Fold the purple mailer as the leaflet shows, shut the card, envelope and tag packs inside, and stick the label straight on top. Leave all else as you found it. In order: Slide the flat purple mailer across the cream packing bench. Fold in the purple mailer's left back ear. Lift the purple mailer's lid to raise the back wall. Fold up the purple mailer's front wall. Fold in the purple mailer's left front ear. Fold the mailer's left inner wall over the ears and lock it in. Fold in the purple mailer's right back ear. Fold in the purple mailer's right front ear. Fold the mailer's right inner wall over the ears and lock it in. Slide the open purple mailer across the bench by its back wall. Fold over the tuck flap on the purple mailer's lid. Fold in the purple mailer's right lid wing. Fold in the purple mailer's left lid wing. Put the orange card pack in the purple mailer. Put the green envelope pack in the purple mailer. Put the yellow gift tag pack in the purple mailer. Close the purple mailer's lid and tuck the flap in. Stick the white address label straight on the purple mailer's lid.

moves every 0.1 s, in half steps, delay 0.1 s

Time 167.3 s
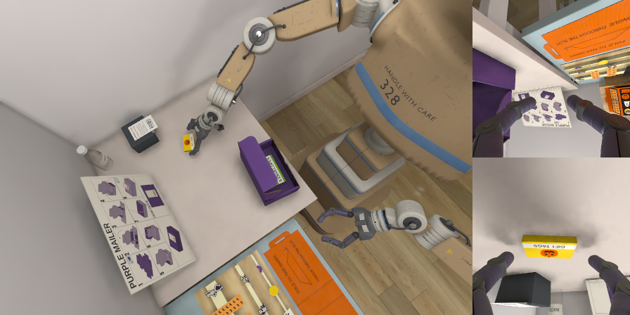C570 R436731351442581491515500401097t500443646i500557647e508640391 L554709261417554490511499401040t500529646i500472647e639655217

R491524500
R498514501
hold
hold
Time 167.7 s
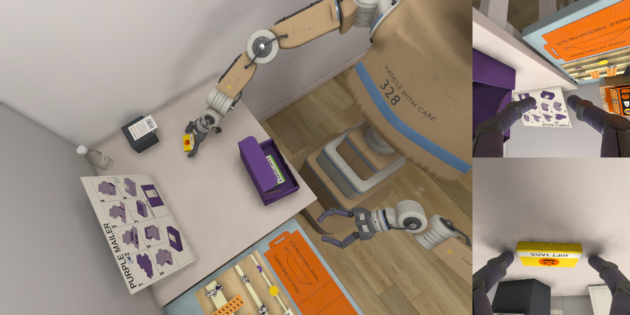C570 R434735350442581491515500401097t500443646i500556647e510646386 L555709261417554490511499401040t500529646i500472647e639655217

Rt500507500i500494500
Rt500513500i500488500
hold
Ri500488500
Rt500505500i500488500
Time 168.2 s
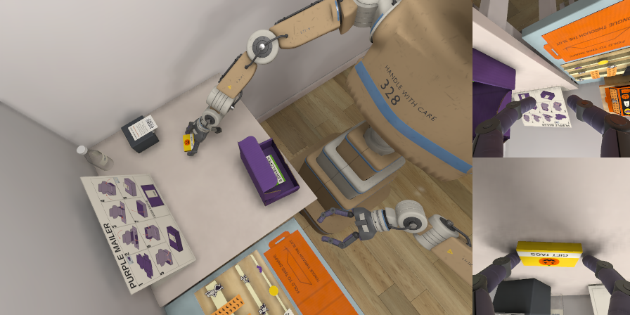C570 R434735350442581491515500401078t500453646i500548646e510646386 L555709261417554490511499401040t500529646i500472647e639655217

Rt500504500i500495500
Rt500505500i500495500
R504500503t500497500
Rt500499500i500490499
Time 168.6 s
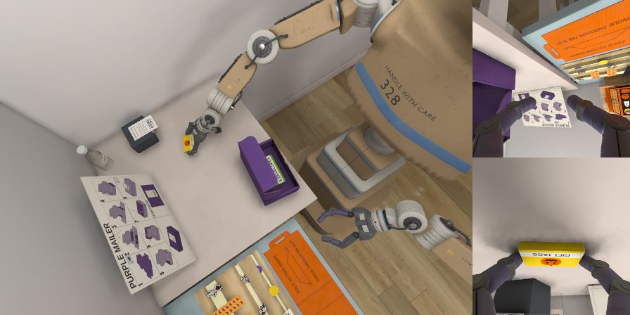C570 R434735350442581491515500401071t500456646i500543646e510646386 L555709261417554490511499401040t500529646i500472647e639655217

Rt500504500i500485499
Rt500506500i500487499
Rt500511500i500486499
Rt500511499
Ri500486499
hold
R504496505
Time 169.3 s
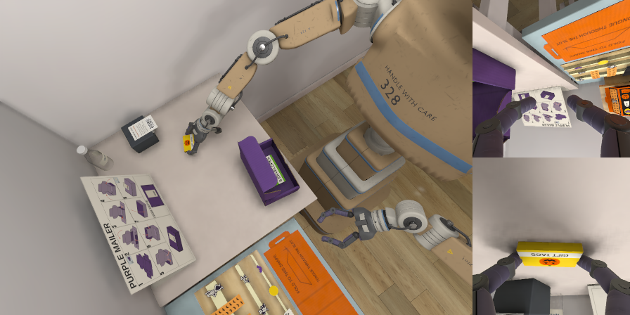C570 R434735350442581491515500401068t500455646i500540646e511646385 L555709261417554490511499401040t500529646i500472647e639655217

R504474503
R506448504
R516438506
R531444510502498499500
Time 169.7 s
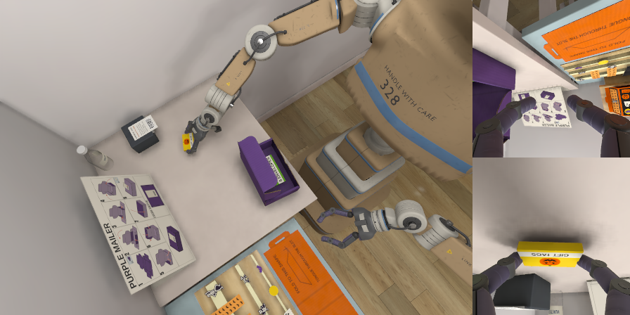C570 R434730350442581491515500401068t500456646i500541647e509642388 L554709261417554490511499401040t500529646i500472647e639655217

R558460515502494499500
R585472522502492499500
R602480525502490499500
R610482521501490497500
